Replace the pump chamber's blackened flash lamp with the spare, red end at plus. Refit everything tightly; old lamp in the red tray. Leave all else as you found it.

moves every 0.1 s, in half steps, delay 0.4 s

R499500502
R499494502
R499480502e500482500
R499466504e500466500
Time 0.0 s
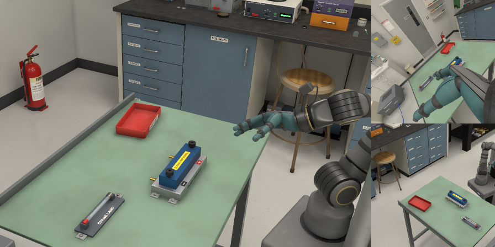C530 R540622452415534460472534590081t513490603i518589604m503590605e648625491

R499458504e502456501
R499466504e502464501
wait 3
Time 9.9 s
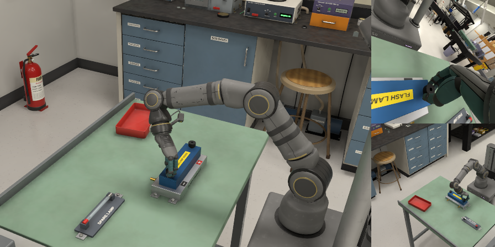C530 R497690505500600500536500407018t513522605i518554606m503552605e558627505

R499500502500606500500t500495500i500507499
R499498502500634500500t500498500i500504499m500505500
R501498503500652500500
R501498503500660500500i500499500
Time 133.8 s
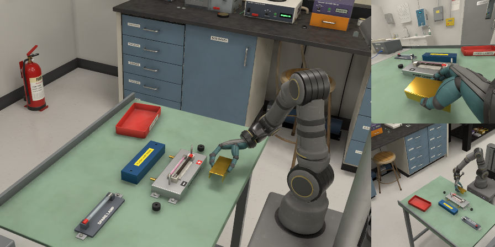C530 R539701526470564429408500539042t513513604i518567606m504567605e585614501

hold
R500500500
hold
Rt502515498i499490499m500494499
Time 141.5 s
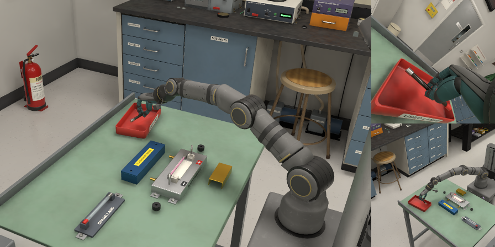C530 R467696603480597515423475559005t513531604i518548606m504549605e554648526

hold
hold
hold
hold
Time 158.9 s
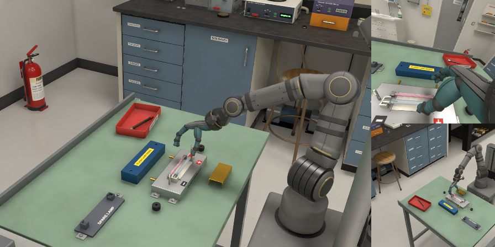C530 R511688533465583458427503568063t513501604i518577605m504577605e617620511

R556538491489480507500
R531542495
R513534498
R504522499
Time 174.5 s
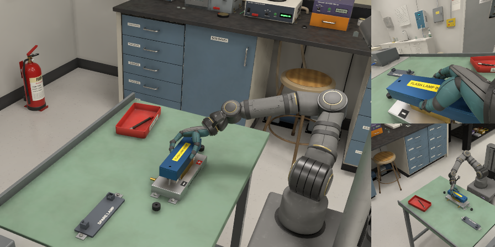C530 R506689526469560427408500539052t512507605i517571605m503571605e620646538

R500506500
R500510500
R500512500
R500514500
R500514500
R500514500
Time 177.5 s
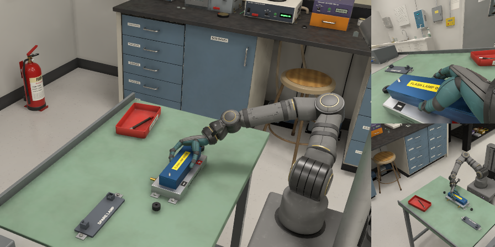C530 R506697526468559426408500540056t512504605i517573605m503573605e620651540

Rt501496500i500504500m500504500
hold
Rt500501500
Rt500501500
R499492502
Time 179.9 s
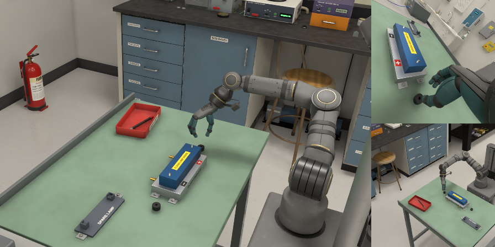C530 R523694565501600491402499480030t513518604i518560605m504561606e616647540

R500500500
hold
R498500499
R498510499
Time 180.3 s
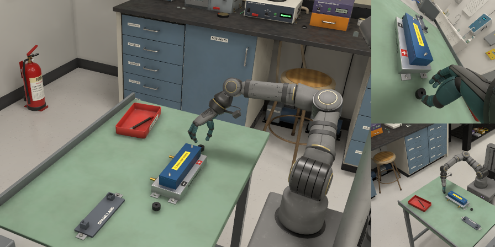C530 R523698565500600500403500474030t513518604i518561605m504561605e617647540

R500524500
R500536500
R500540500
R500536500
R498528499t500501500i500498500m500498500
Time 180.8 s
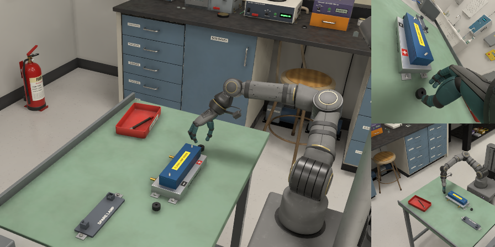C530 R523699565500600500404500473030t513518604i518561605m504561605e617648540

R500518500t500504500i500495500m500495500
R498510499
Rt500504500i500495500m500495500
Rt500504500i500495500m500495500
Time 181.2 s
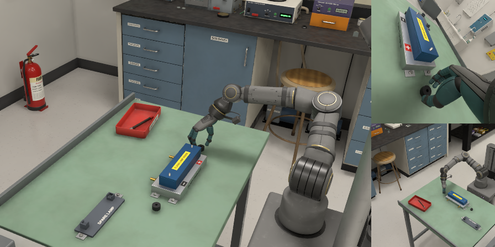C530 R523704565500600500404500473030t513518604i518561605m504561605e618649541

Rt500499500i500499500m500495500
Rt499500500i500499500m500499500
Rt500506499i500496499m500499499
Rt501514497i500492498m500498499
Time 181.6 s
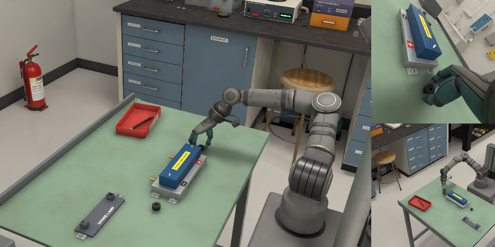C530 R523707565500600500404500473022t513521604i518556605m504556605e618650541

Rt502518495i500489497m500496498
hold
Rt501516495i499488496m500494498
hold
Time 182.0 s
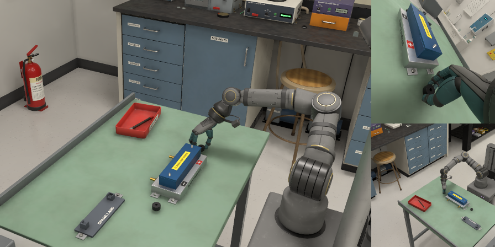C530 R523707565500600500404500473021t513521605i518555606m504553605e618650541

Ri499487496
hold
hold
R499478502500484500500
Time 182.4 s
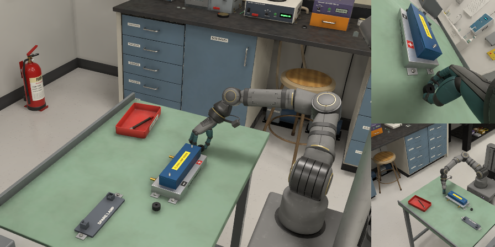C530 R523707565500600500404500473018t513524604i518555606m503553605e618650541

R499454502500464500500
R498420499500436500500
R497398495500414500500
R488392477500394500500
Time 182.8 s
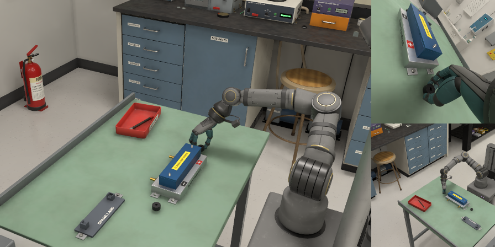C530 R523707565500600500404500473017t512523604i518554606m503552605e618650541

R479404455498384499500
R468434429498386499500t503516495e382492508
R461462414498394499500e389488498
R462484416500410500500e409480488
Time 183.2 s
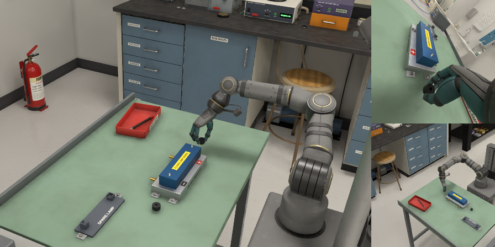C530 R523697565500600501414500448017t512523604i518554606m503552605e613652544

R467498426500426500500e422484487
R477508448501444498500
R484514465501458498500
R491512482
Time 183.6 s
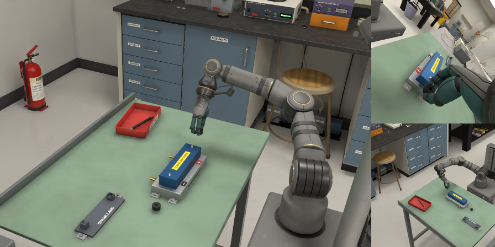C530 R519685557500600500460500408017t513523604i518554606m503552605e595652546

R496508492500488500500
hold
hold
hold
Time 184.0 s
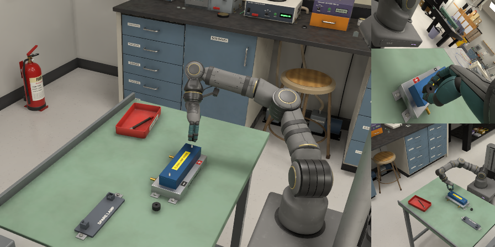C530 R515685547500600500495500400017t513523604i518554606m503552605e584650544

R499508502
R499516502e503498499
R499520502e501494498
R500518500e501490496
hold
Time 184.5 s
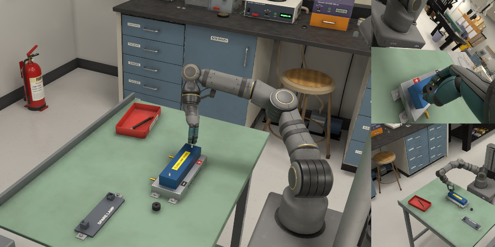C530 R514686546500600500501500400017t513523604i518554606m503552605e583651544

hold
Rm501497499
R499504502
hold
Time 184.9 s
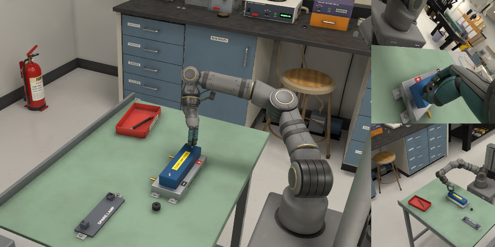C530 R514689546500600500500500400017t514523604i518554606m503552605e583650544

hold
R503500503500540500500
R503500503500582500500
R503500503500622500500
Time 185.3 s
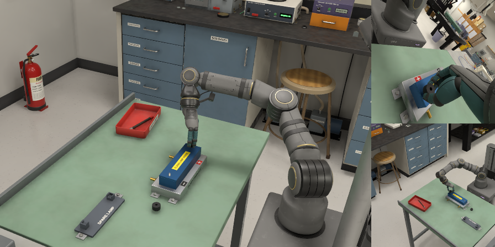C530 R514690546500600500501500400017t513524604i518554606m503552605e583650544

R504500501500644500500
R504500501500656500500
R504500501499662502500
R502500501499664502500e563370363
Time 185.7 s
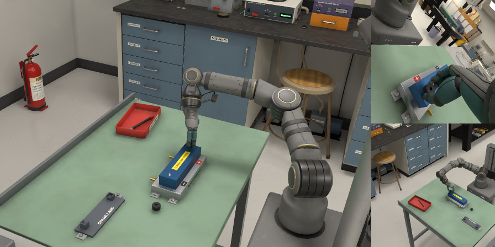C530 R514690546500600500485500401017t512524604i519554606m504553605e588649544

R503498499499662502500
R503498499499654502500t505515495i498486495m500495498
R502500501499644502500e433396304
R502502501499634502500e421432334
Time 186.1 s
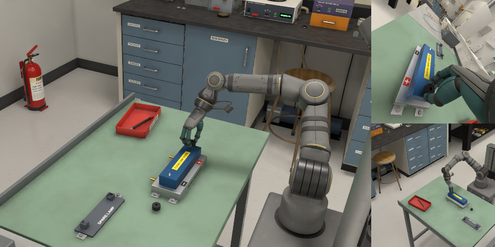C530 R514689546501600501418501442017t512524604i519555606m504553605e607637536

R500506500498624499500
R501506498498618499500
R501506498498624499500
R498504499500638500500
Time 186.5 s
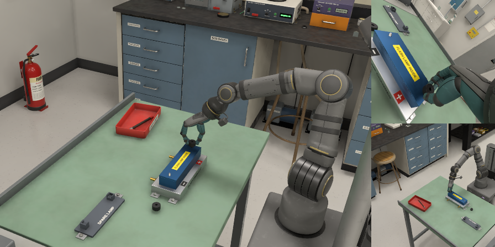C530 R514689546500600501401500514017t512524604i518555606m504553606e606616508

R497504501502652501500t501514496i499486495
R497502501504660499500
R497502501504664499500
R498502499503664499500
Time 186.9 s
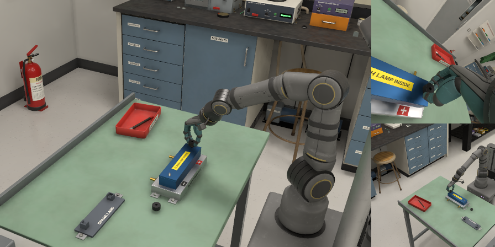C530 R515689546501600499438501579017t514525604i517556606m503552605e595611491

R498502499503664499500
R498502499501662498500
R498504499501644498500
R497504501501614498500i500489497m500498499
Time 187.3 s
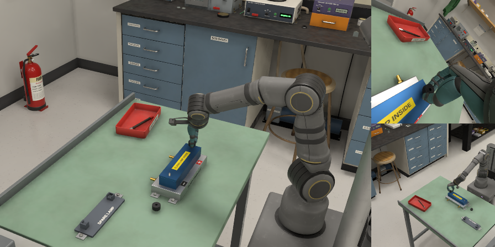C530 R515689546500600499518501598017t514523604i517554605m503551605e577613486

R499502502500574500500t501508499i500495499m500499500
R500502500500540500500t501500500i500499500m500499500
R502502501500512500500t501499500i500501500m500501500
R502502501500496500500t501498500i500501500
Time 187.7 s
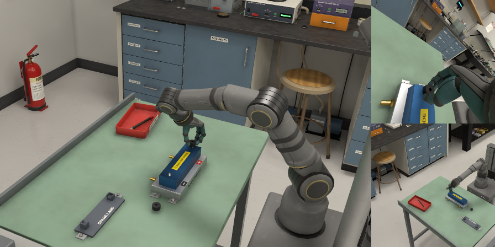C530 R514689545500600500587500549017t513523604i517554605m503551605e556624487

R501502503500474500500t501498500i500502500m500502500
R501500503500448500500t501497500i499503500m500503500e532470485
R501500503500414500500t500496500i500505500m500507500
R502498501500382500500m500507500
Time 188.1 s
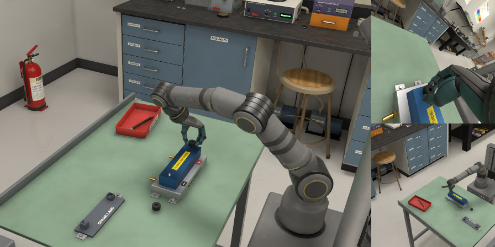C530 R514690545500600500598500520020t512521605i517555605m503552605e550630490

R500498500500358500500t500499500
R500498500500344500500t500501500i501501500
R498500499500340500500
R498502499500338500500
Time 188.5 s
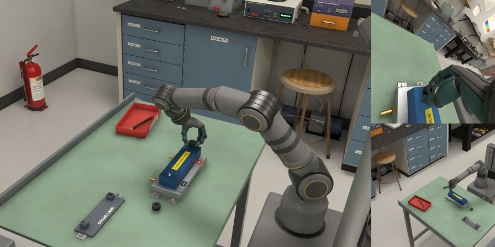C530 R515690546500600500591500541027t513518605i516558605m503556605e554626488

R498502499500342500500
R498500499502350501500
R498498499502362501500
R497496501501376503500e565500532
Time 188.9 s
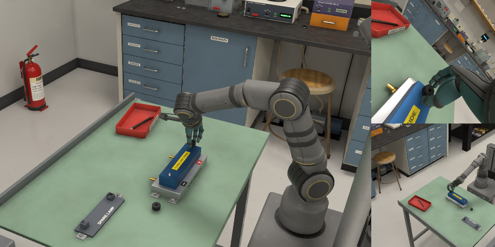C530 R515690546500600499533501594031t513517605i517561605m503561605e573615486

R499496504501386503500
R498494506501388503500e560516582
R498496506502376501500
R499502504502358501500
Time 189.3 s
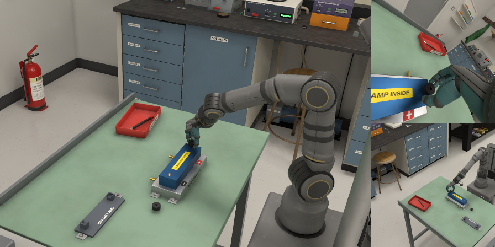C530 R515690545501600499452501588031t513518605i518561605m503561605e592611490

R499512502501344498500
R497514501500338500500
R497512501500338500500
R498508499500338500500
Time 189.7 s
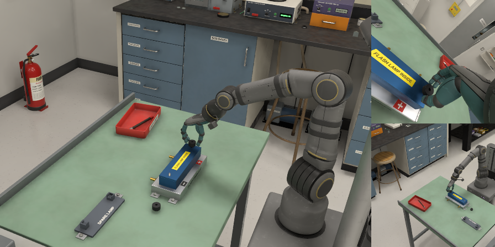C530 R514688546500600500409500542031t513518605i518561605m503561605e602613500

R500506500500338500500
R501504498500344500500t500504500i500496500m500497500
R503502499498364499500t500506500i500494500m500495500e378558528
R501500498499394497500
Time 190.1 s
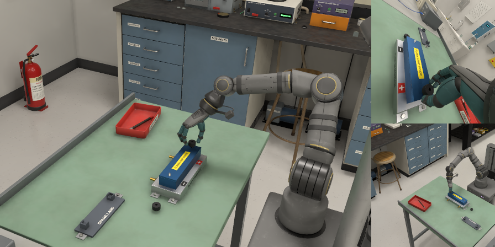C530 R514689546500600500409500458031t513518605i518561605m503561605e609631531

R502498501501434498500t500505500i500494500m500495500
R500496500t499500500i500499500m500495500
Rm500495500
Rt500500499m500495500
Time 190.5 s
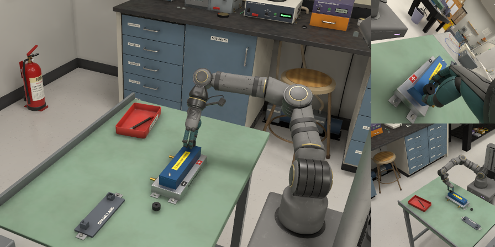C530 R514690546499600500472500404025t513520605i518558606m503559605e591647543

Rt501507498i500493498m501499499
Rt501513497i500490498m501498499
R500498500500524500500t501514497i499490497m501498498
R500498500500564500500m500497498
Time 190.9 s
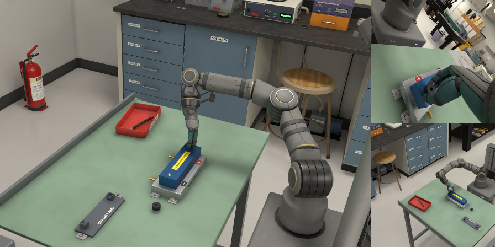C530 R514690546500600500500500400021t513522605i518556606m503554606e583649543

R500498500500606500500t501512497m500496498
R499498502500636500500
R499498502499652502500t502514496i500489497
R499498502499658502500t502515495
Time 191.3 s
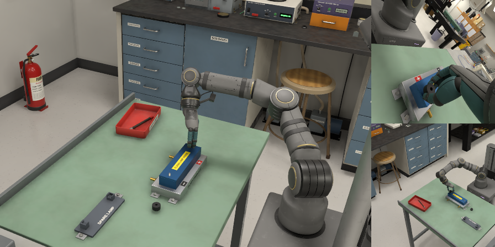C530 R514690546500600500495500400018t513524604i518555606m504554605e584649543

R499498502499662502500t502517495i499487496m500495498
R499498502499662502500e528366341
R501498503499654502500
R501498503499644502500
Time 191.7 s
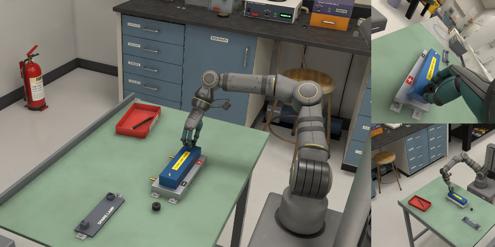C530 R514690546501600501431501428018t513524605i518555606m503553605e600641540

R501500504499634502500e426426327
R501502503500622500500
R501504503500614500500
R501504503500612500500
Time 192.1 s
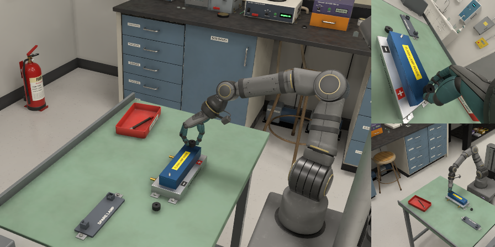C530 R514690546501600500400501507017t513524605i518555606m503553605e609621518

R501502503499622502500
R501502503501634503500
R503500505502648501500
R503500503502656501500
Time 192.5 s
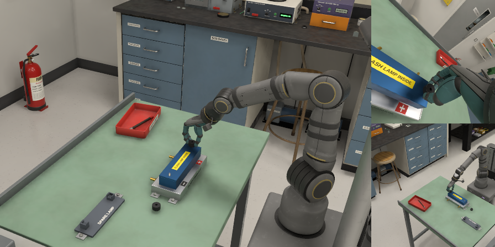C530 R514690545501600500426501567017t513524605i518555606m503553605e598611494

R503500503503660499500
R502500501503662499500
R502500501501664498500i500489496m500498499
R503500499500662500500
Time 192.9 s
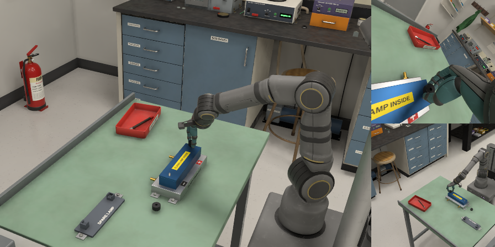C530 R514690546500600499490501599017t514524605i518554606m503552604e587612488

R501500498500638500500
R501500498500606500500t501516496i499492498
R501500498498566499500t501507499i499497499m500499500
Rt501499500i499500500m500499500
